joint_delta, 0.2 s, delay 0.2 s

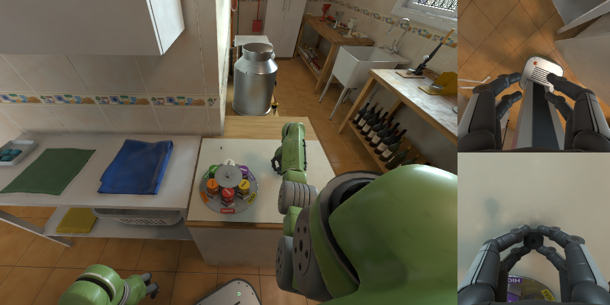R joints 39 6 63 27 140 118 -85, 462 -513 43, 0 0 -100, -99 -11 0, 9, tips 19 -12 146, 18 13 145, -18 11 146, -18 -13 145. L joints -3 -61 54 120 120 148 -126, 244 187 76, 0 0 -100, 36 -93 0, 40, tips 18 28 147, 18 -28 146, -18 -28 146, -18 28 147. Torso joints 777. Base. Camera 103 -38 754, 61 -30 -74, -45 -89 0

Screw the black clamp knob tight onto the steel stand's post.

R404373685512435609315491t499512495i500483493m500482492r500516493 L500500500500500500500499i500500500m500500500r500500500 B500500500
